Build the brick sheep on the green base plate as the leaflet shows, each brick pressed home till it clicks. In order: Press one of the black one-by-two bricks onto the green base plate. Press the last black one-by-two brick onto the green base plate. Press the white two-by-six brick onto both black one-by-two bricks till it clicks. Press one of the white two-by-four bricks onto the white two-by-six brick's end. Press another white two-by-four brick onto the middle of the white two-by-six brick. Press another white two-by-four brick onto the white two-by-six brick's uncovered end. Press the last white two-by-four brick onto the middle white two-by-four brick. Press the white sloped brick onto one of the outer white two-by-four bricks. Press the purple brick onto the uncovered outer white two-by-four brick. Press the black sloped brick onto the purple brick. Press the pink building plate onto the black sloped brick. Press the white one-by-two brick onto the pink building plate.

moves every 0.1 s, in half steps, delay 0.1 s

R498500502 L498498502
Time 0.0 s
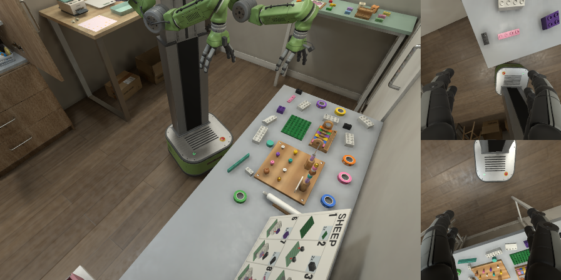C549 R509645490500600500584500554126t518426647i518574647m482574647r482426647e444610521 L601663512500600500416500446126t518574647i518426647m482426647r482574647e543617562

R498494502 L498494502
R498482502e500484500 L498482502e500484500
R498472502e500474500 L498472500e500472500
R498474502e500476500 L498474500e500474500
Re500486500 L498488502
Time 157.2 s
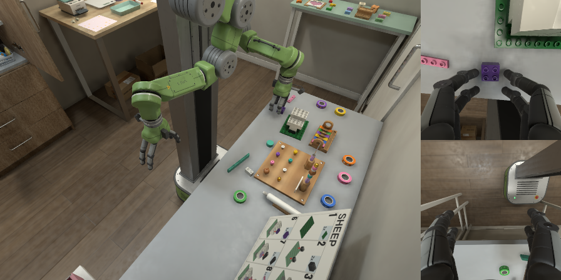C549 R455669386500600500559500581126t518426647i518574647m482574647r482426647e508613441 L581689466500600500448500415043t519530646i518471647m482471647r482529647e532625526

Lt500498500i500503500m500504500r500497500
Lt500492500i500508500m500506500r500491500
L500502500t500489500i500510500r500490500
L500504500t500496500i500505500m500506500r500495500
Lt500499500m500506500r500496500
L500502502t500488496i500518494m500518494r500483494
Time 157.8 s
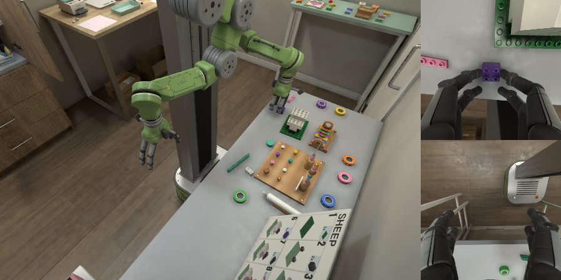C549 R455669386500600500559500581126t518426647i518574647m482574647r482426647e508613441 L581690466500600500448500415030t519523647i518477647m482478647r482521647e532625526

Lt500476490i500534484m500532484r500468484
Lt500470485i500541477m500535478r500464478
Lt500475488i500535481m500518489r500481489
L500496500t500477491i500533485m500515493r500485493
L500484500t500480492i500530487m500512495r500488495
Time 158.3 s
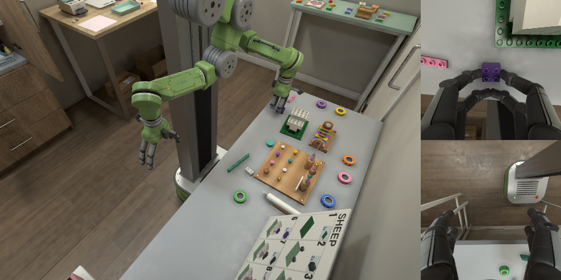C549 R455669386500600500559500581126t518426647i518574647m482574647r482426647e508613441 L581690466500600500448500415025t519520646i518479646m482495640r482505640e532625526

L500470500t500481493i500528488m500510496r500490496
L500458500t500483494i500525490m500508497r500492497
L500452498t500484495i500523492m500506498r500494498
L500470498t500485495i500521492m500504498r500496498
L500490500t500487496i500519494m500503499r500497499
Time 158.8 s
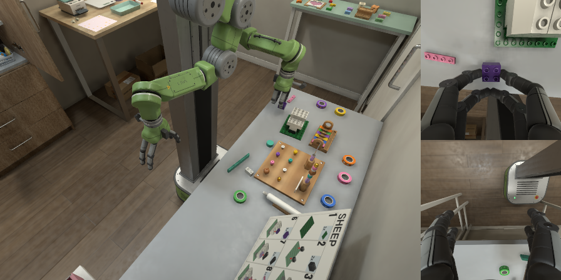C549 R455669386500600500559500581126t518426647i518574647m482574647r482426647e508613441 L581681466500600500448500415026t519521646i518479646m482493642r482505642e532622526

Lt500489497i500516495m500499500r500501500
Lt500491497i500513496m500498501r500502501
L500498498500502500500t500489497i500516495m500501500r500499500
L500488496500514500500t500478491i500530486m500515492r500485492
L501478492500530500500t500467483i500544474m500529481r500471481
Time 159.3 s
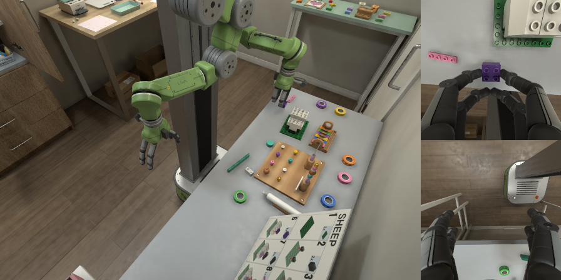C549 R455669386500600500559500581126t518426647i518574647m482574647r482426647e508613441 L581679466500600500444500417026t519521647i518479647m482493642r482505642e532622525

L501478490502546500500t500465480i500547469m500530478r500470478
L502480486500558500500t500465480i500549469m500531478r500470478
Re500498500 L502482484500566500500e513512489
L502484484500570500500t500466481m500530479e515512488
L502486482500570500500e515508488
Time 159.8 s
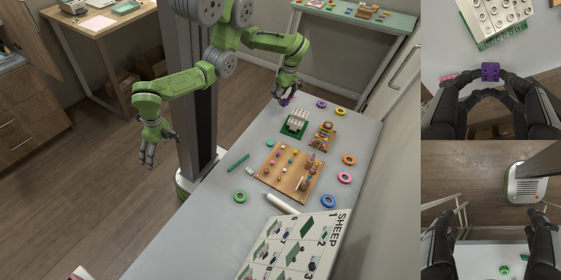C549 R455669386500600500559500581126t518426647i518574647m482574647r482426647e508613441 L581674462500600500411500454024t519519646i518479646m482495641r482504641e535623524

L502486482500570500500e516508486
Re500500500 L502486482500570500500e516510486
L502486482500568500500e514508483
L502486482500568502500e516506484
Re500500500 L502486482500570502500e516510482
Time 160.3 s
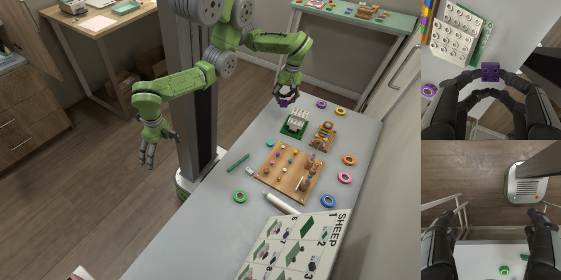C549 R455669386500600500559500581126t518426647i518574647m482574647r482426647e508613441 L581670457500600500403500525024t519519646i518479646m482495641r482504641e540625519

L504486480500570500500
L504488480500570500500
L502488480500570500500e512492485
L502486480500570500500
L502488480500568500500
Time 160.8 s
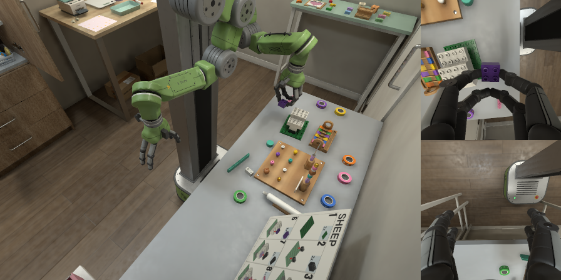C549 R455669386500600500559500581126t518426647i518574647m482574647r482426647e508613441 L582666452500600500435500576024t519519646i518479646m482495641r482504641e543626515

L504490478500568500500
L504492478500570500500
L504494478500570500500
L504494478500570500500
L504496478500570500500
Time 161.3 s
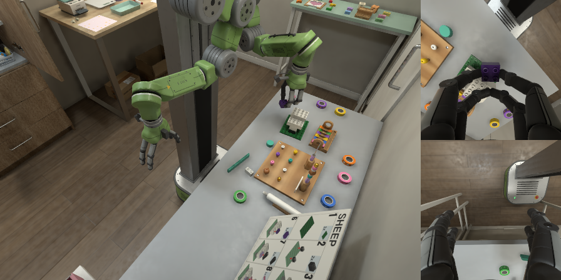C549 R455669386500600500559500581126t518426647i518574647m482574647r482426647e508612441 L584664445500600500503500600024t519519646i518479646m482495641r482504641e547627508

L506498481500570500500
L506498479500570500500
L504498478500570502500
L504500478500570500500
L504500478498570500500
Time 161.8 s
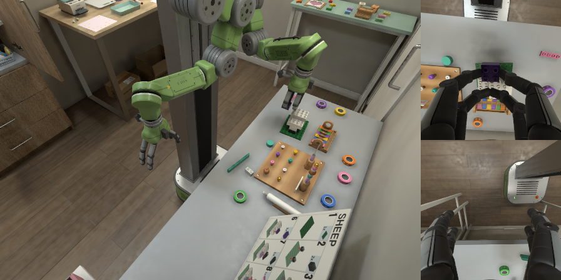C549 R455669386500600500559500581126t518426647i518574647m482574647r482426647e508612441 L585664440500600500560500580024t519519646i518479646m482495641r482504641e550628503

L504498478498570500500
L504498478500570500500
L504500478500568500500
L504498478500570500500
L504498478500570500500
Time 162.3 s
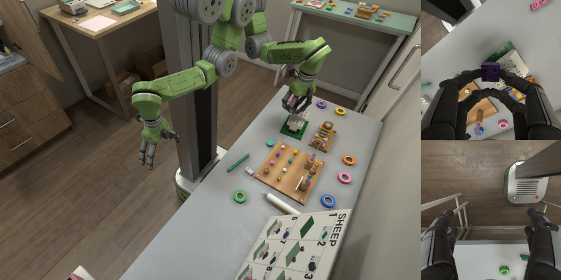C549 R455669386500600500559500581126t518426647i518574647m482574647r482426647e508612441 L587664433499600500598500519024t519519646i518479646m482495641r482504641e554629496

L504500478498570500500
L504502478498568500500
L504504480500562500500
L504506484500554500500
L503510490498540500500
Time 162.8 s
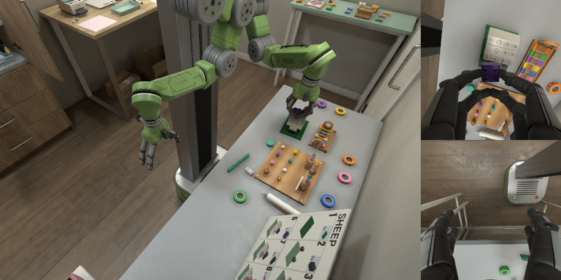C549 R455669386500600500559500581126t518426647i518574647m482574647r482426647e508612441 L588665427499600500591501459024t519519646i518479646m482495641r482504641e556630491

L501512494498526500500
L500508498500512498500
hold
hold
hold
hold
